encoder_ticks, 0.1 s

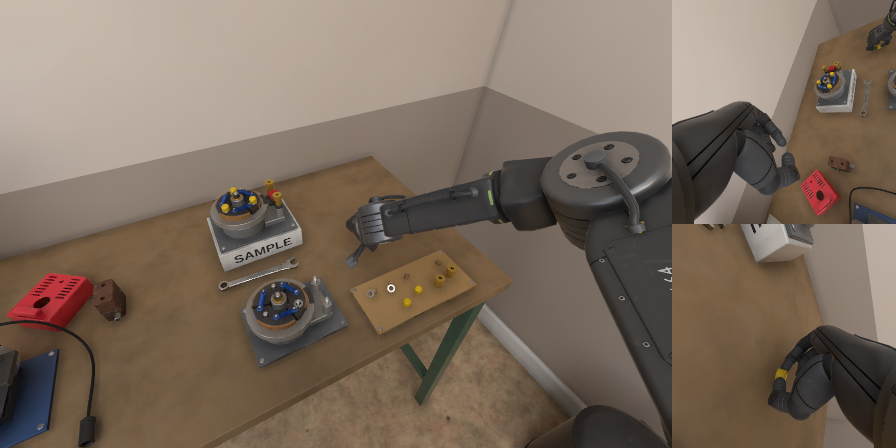R joints 99 17 -131 84 48 -41 60, 633 -87 15, 21 -34 -92, 85 53 0, 4, tips 15 26 91, 15 49 92, 5 37 54, -8 35 48, -18 35 44. L joints 19 104 10 100 112 -79 -4, 420 432 366, 0 0 -100, -95 31 0, 4, tips 15 -27 91, 15 -51 91, 6 -36 63, -8 -34 55, -18 -33 50. Torso joints 664. Base. Camera 136 0 540, 73 -2 -68, -3 -100 0
3174,2238,552,3000,2591,1584,2729,4,15,26,91,15,49,92,5,37,54,-8,35,48,-18,35,44,2269,3226,2163,3189,3326,1149,2007,4,15,-27,91,15,-51,91,6,-36,63,-8,-34,55,-18,-33,50,664,0,0,2048

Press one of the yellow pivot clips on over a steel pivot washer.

3118,2232,583,3048,2356,1435,2689,0,15,31,89,16,44,90,5,37,54,-8,36,48,-18,35,44,2269,3226,2164,3189,3326,1149,2007,4,15,-28,91,15,-51,91,6,-36,62,-8,-34,55,-17,-33,49,664,0,0,2048
